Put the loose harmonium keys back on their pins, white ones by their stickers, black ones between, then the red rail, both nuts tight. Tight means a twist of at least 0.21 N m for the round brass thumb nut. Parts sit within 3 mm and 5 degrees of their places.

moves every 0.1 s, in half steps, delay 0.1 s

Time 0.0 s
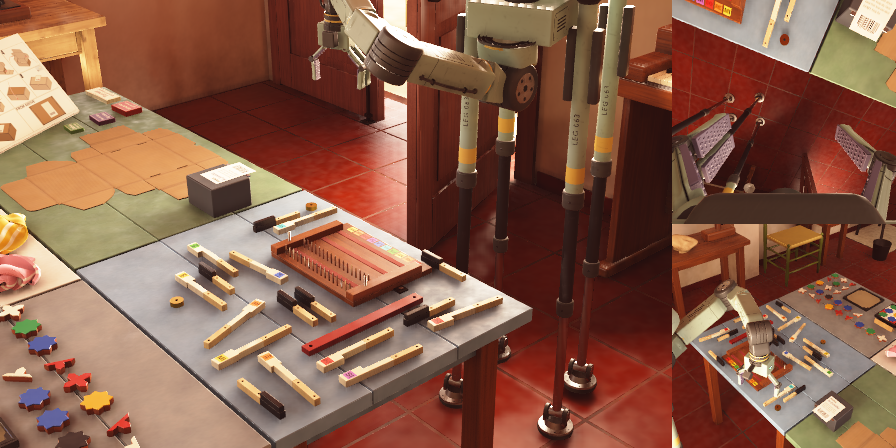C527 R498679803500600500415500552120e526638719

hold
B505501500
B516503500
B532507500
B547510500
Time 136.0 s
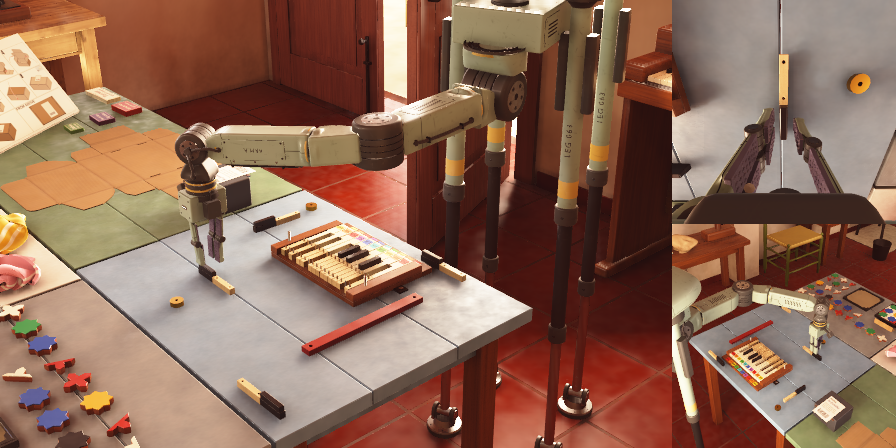C527 R427732691500600500421500438024e516665673

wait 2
R500502500
R500506500
R502516500
R502524500
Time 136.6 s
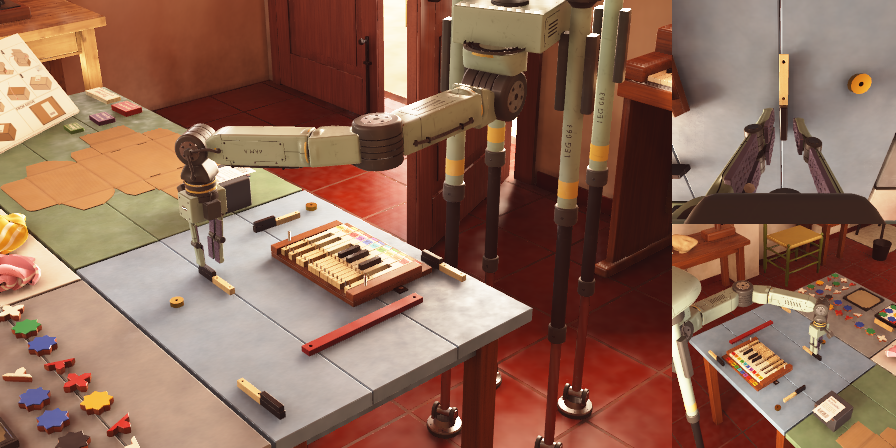C527 R427733691500600500421500438024e516666673

R502528500
R500524500
R498516500
R500508500500500500476
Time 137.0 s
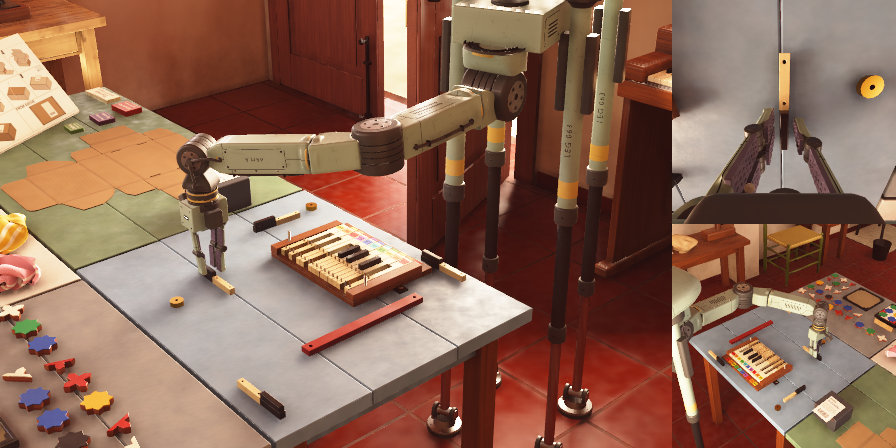C527 R427738691500600500421500438024e516668673

R500504500
hold
hold
hold
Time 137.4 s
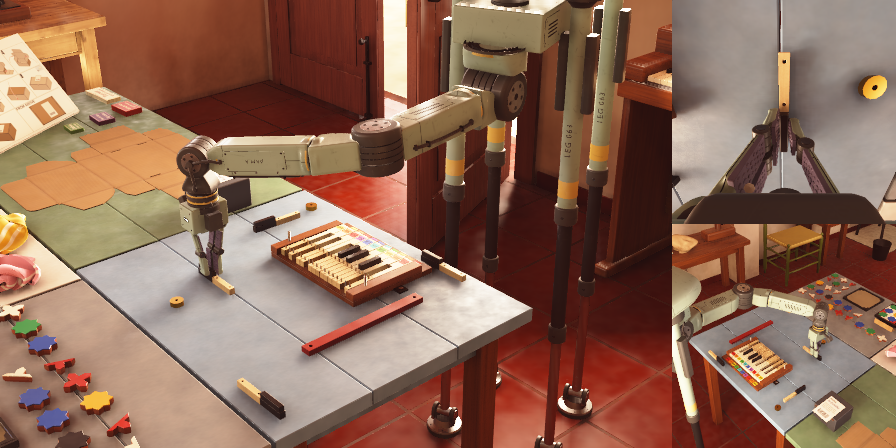C527 R427739691500600500421500438011e516669674

hold
hold
R500494500
R500482502
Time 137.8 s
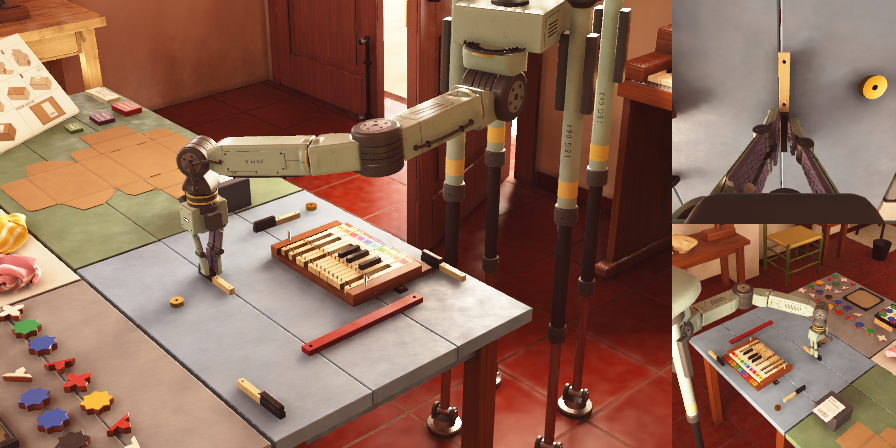C527 R427739691500600500421500438010e516669673

R504458501500502500500
R511438505500508500500
R532432512500524500500
R557442521500542498500
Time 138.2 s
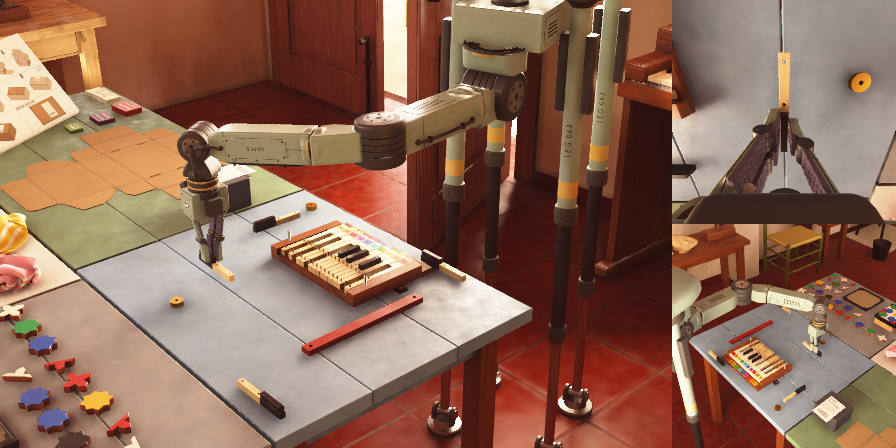C527 R429730692499600500419500442010e517665672

R582464530500560500500
R601484538500576498500
R612498543500584498500
R618500546502588498500e571506455
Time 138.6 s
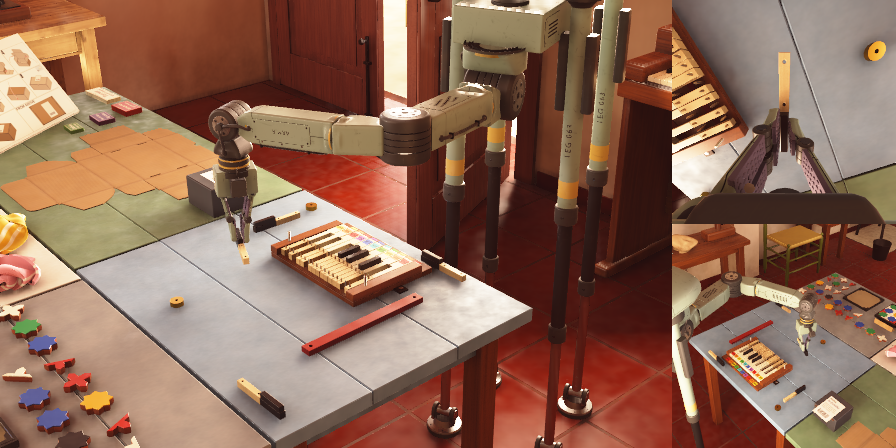C527 R446723698499600499401499483010e528660663

R618500544501588496500
R616500544501586496500
R616504544501586496500
R608504541502580498500
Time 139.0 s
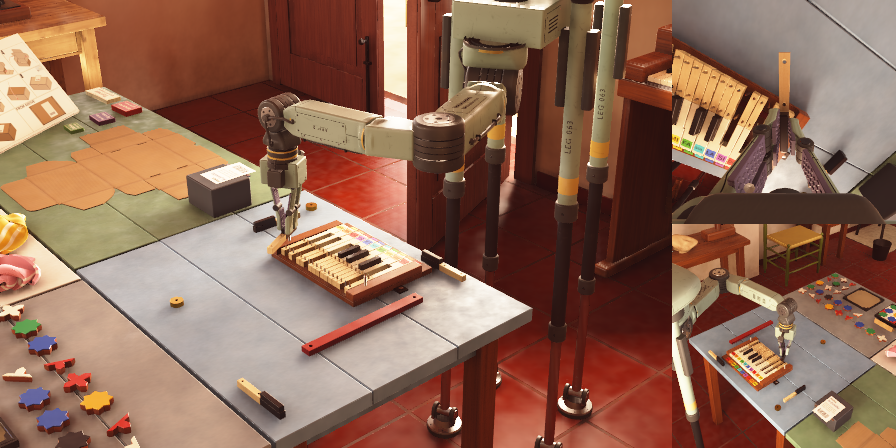C527 R470723707499600499410499543010e542660655

R589508533500566498500
R563516524500548498500
R534522514502528498500
R517526506502512498500
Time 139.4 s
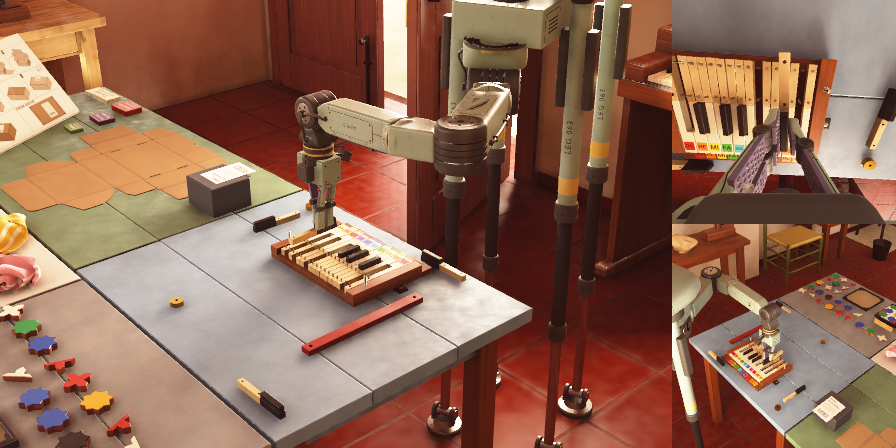C527 R486724713499600499434500575010e552660651

R504520501
R502512502
hold
R500502500
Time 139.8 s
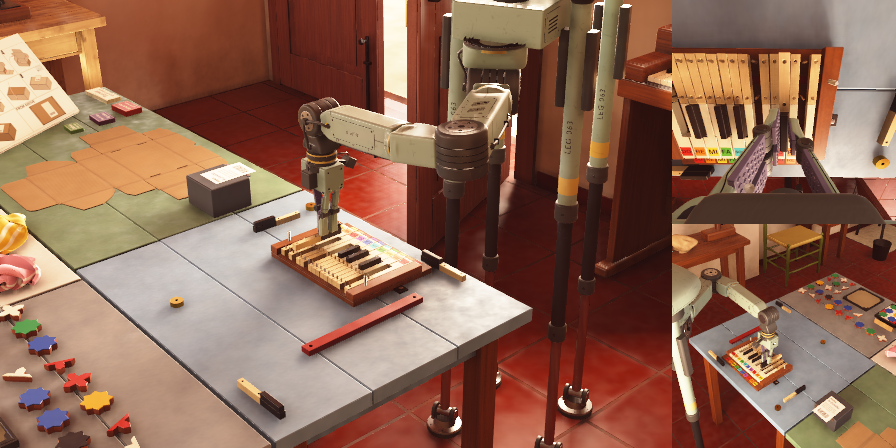C527 R488729714500600500438500578010e553662651

hold
hold
hold
R500496500
R498498500
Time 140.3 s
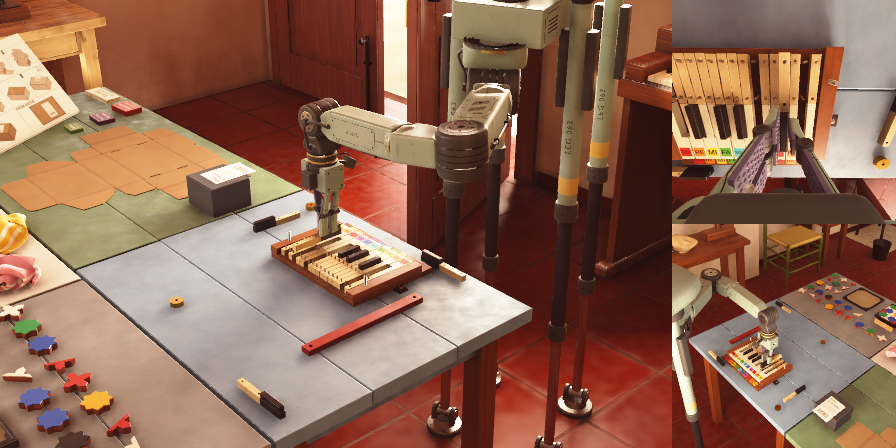C527 R488729714500600500438500578010e553662651

R498504500
R498510500
R500510500
R500510500
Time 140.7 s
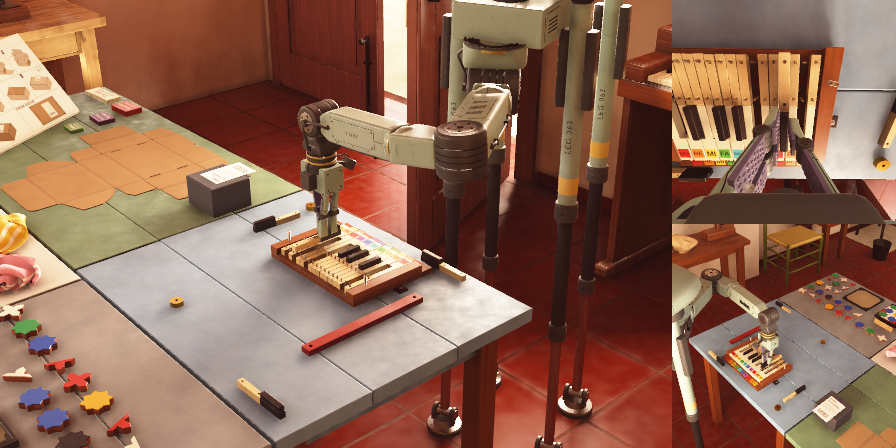C527 R488730714500600500438500578010e552662651

R500510500
R500512500
R500510500
R500510500
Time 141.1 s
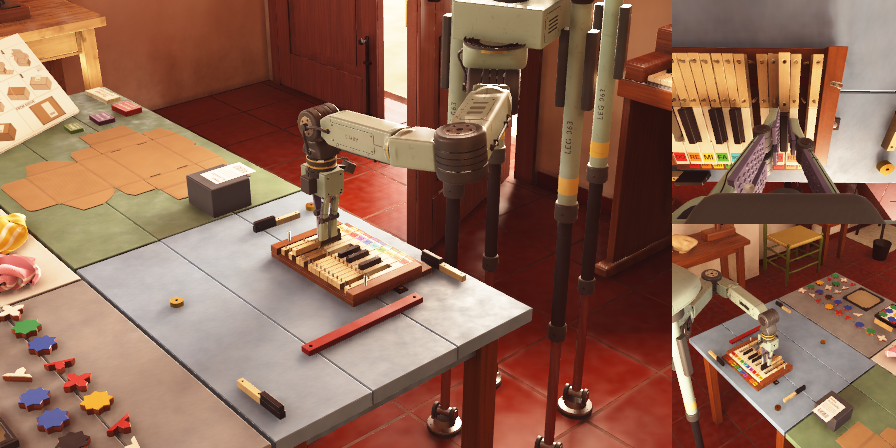C527 R488732714500600500438500578010e552663651

R500510500
R500512500
R500510500
R500508500
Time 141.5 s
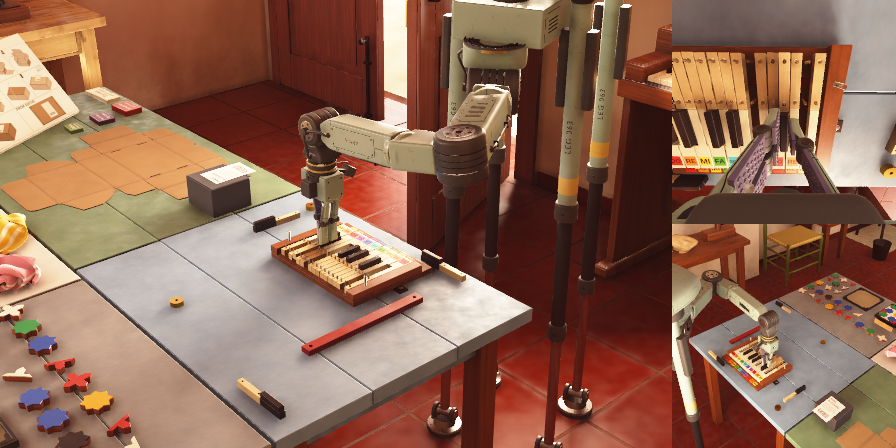C527 R488734714500600500438500578010e552665651

R500504500500500500510
R500502500500500500504
hold
hold
